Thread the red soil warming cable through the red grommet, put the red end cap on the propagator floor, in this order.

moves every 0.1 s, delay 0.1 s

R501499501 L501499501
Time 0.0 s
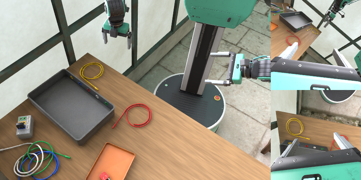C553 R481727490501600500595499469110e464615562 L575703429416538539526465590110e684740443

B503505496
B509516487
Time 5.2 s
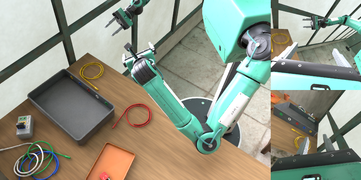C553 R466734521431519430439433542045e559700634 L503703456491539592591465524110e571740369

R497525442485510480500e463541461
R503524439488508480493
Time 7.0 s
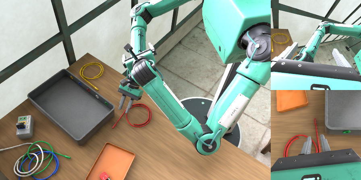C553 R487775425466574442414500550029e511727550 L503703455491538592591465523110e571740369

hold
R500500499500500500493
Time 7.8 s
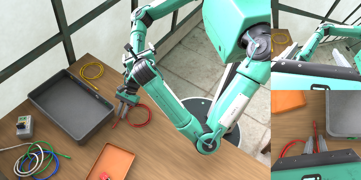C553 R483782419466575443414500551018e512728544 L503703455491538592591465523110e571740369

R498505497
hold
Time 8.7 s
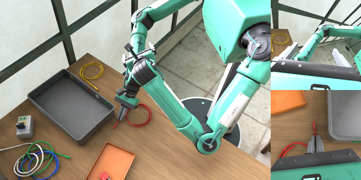C553 R483784417466574443414500552005e513729541 L503703455491538592591465523110e571740369

R507478510
R511469512e495492514
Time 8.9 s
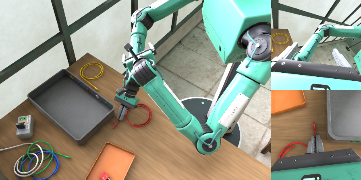C553 R483783418465575443415500552005e513729542 L503703455491538592591465523110e571740369

R511468513e495492514
R511469512
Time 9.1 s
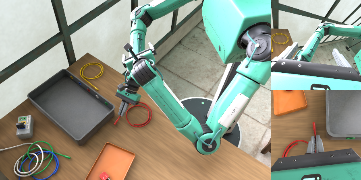C553 R485776421465574443415500552005e511727545 L503703455491538592591465523110e571740369

R510471511
R507481507
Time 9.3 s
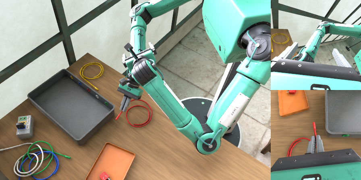C553 R487770423465574443415500552005e510725548 L503703456491538592591465523110e571740369

R503492504
hold
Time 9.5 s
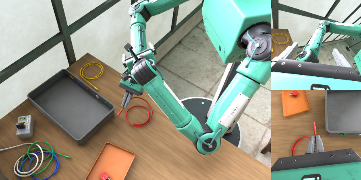C553 R489765425465574443415500552005e509723550 L503703455491538592591465523110e571740369

hold
hold
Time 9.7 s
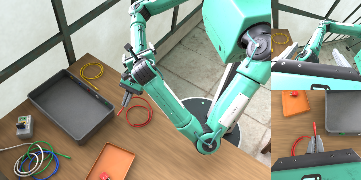C553 R489765425465575443415500552005e509723550 L503703455491538592591465523110e571740369

hold
hold
R502498501
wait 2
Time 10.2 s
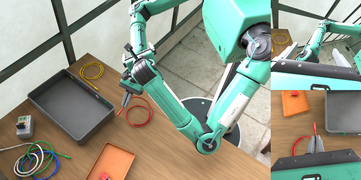C553 R489765425465574443414500552005e509723550 L503703456491538592591465523110e571740369

hold
R498495515499501499500 L481512498498493491493
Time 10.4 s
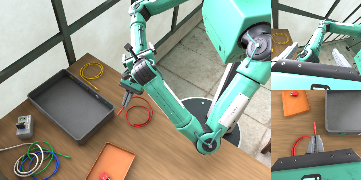C553 R489765425465574443415500552005e509723550 L503703456491538592591465523110e571740369

R495490529498502498500 L460524494495486482486
R491491535497503497500 L451531493494483478500
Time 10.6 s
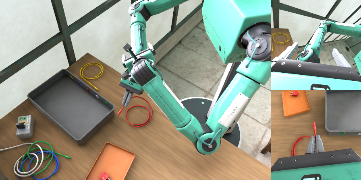C553 R489764427465574443415500552005e509723552 L500705455489540591588461527103e570739369

R489494534497503497500 L451532494495482478493
R487498532497503498500 L453533493496480478500
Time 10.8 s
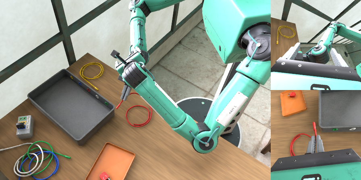C553 R487762434466574442416503554005e510721560 L489711453486546588577450539096e567737370

R485500530497503498500 L454534492496479478492e482494513
R483504529497503498500 L455536492496478478500e482495515
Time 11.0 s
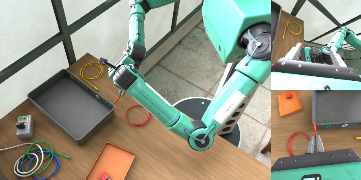C553 R484762441466573441417506556005e510721567 L479719452482551584562440550089e563735371

R480506528497503497500 L456538493497477479492e483495516
R478505527496504498500 L458540491497475480500e485496515
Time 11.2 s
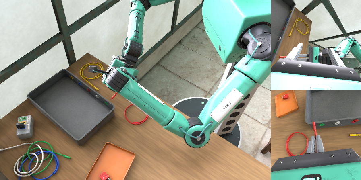C553 R481763447466573441419509557005e512720573 L470726451478557579543433560081e560734374

R479509528497504498500 L460541492497474480492
R479509528497503498500 L462541493498474481500
